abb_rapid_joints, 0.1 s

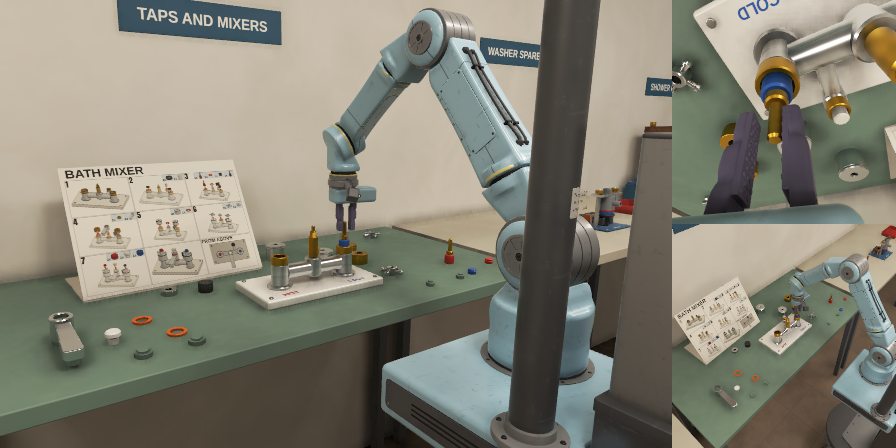R joints 2 32 3 99 -17 57 -3, 577 7 138, 0 1 -100, 17 99 1, 18. Torso joints 531. Base. Camera -388 697 397, 80 -56 -21, -57 -82 1
MoveAbsJ [1.9,32.1,3.5,99.4,-17.0,56.6,-2.8], vmax, fine, tool0;
g_MoveTo 17.8;
Set_torso [531.0];
Set_base [0.0,0.0,0.0];

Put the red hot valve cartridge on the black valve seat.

MoveAbsJ [4.0,30.3,3.4,98.4,-17.8,60.0,-6.2], vmax, fine, tool0;
g_MoveTo 22.5;
Set_base [0.0,-0.2,0.0];
